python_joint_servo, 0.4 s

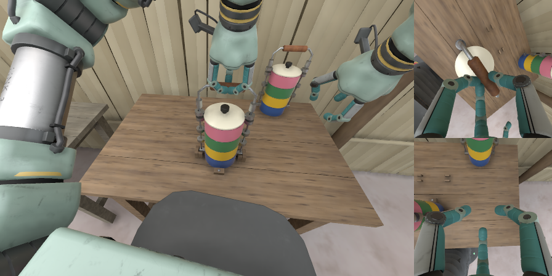R joints 111 49 -78 121 -133 121 -36, 487 -223 278, 48 0 -88, -36 -91 -20, 51, tips 0 -33 147, 29 17 146, -29 17 146. L joints 118 17 -79 104 -126 131 45, 452 36 315, 33 5 -94, 94 7 33, 13, tips 0 20 145, 5 -11 143, -6 -11 142. Torso joints 255. Base. Head 12 48. Camera 102 15 509, 65 14 -75, 21 -98 0
right.servo_j([1.935, 0.854, -1.364, 2.107, -2.324, 2.110, -0.632])
right.gripper.move(0.051)
right.move_thumb(0.000, -0.033, 0.147)
right.move_index(0.029, 0.017, 0.146)
right.move_middle(-0.029, 0.017, 0.146)
left.servo_j([2.053, 0.301, -1.376, 1.814, -2.207, 2.279, 0.789])
left.gripper.move(0.013)
left.move_thumb(0.000, 0.020, 0.145)
left.move_index(0.005, -0.011, 0.143)
left.move_middle(-0.006, -0.011, 0.142)
torso.move(0.255)
base.move(0.000, 0.000, 0.000)
head.move(0.208, 0.839)

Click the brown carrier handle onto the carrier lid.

right.servo_j([1.934, 0.854, -1.365, 2.105, -2.324, 2.109, -0.633])
right.move_thumb(0.000, -0.034, 0.146)
right.move_index(0.028, 0.017, 0.146)
left.servo_j([2.017, 0.308, -1.380, 1.852, -2.225, 2.261, 0.825])
left.gripper.move(0.027)
left.move_thumb(0.000, -0.014, 0.123)
left.move_index(-0.022, 0.013, 0.112)
left.move_middle(0.022, 0.012, 0.112)
